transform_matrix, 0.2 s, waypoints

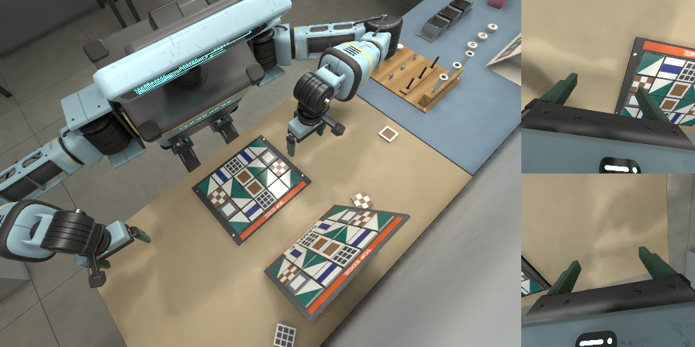R 348 -372 90, 0 0 -100, -1 -100 0, 105. L 361 210 93, 1 0 -100, 6 -100 0, 105. Base. Camera 664 -106 774, -39 19 -90, 56 83 -7
right matrix: 1.000 -0.008 0.004 0.348 -0.008 -1.000 -0.001 -0.372 0.004 0.001 -1.000 0.090; gripper: 0.105
left matrix: 0.998 0.064 0.008 0.361 0.064 -0.998 -0.003 0.210 0.008 0.004 -1.000 0.093; gripper: 0.105
base: 0.000 0.000 0.000

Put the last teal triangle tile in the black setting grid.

right matrix: 1.000 -0.008 0.003 0.347 -0.008 -1.000 -0.002 -0.372 0.003 0.002 -1.000 0.090
left matrix: 0.999 0.038 0.008 0.364 0.038 -0.999 0.005 0.273 0.008 -0.005 -1.000 0.092
